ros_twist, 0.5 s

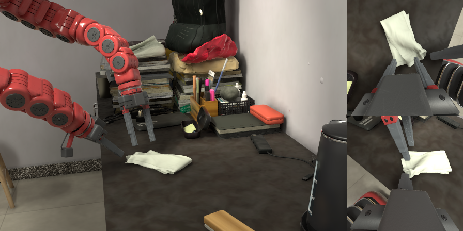R 450 -121 39, 59 39 -71, 55 -84 0, 0. L 528 -77 53, 14 -32 -94, -92 -39 0, 49. Camera 415 -1273 474, 16 95 -28, 98 -18 -5

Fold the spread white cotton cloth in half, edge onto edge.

right_twist: {linear: {x: 0.004, y: 0.003, z: -0.001}, angular: {x: 0.00, y: 0.00, z: 0.00}}
right_gripper: {position: 0.000}
left_twist: {linear: {x: 0.006, y: 0.003, z: -0.001}, angular: {x: -0.03, y: -0.01, z: 0.00}}
left_gripper: {position: 0.049}
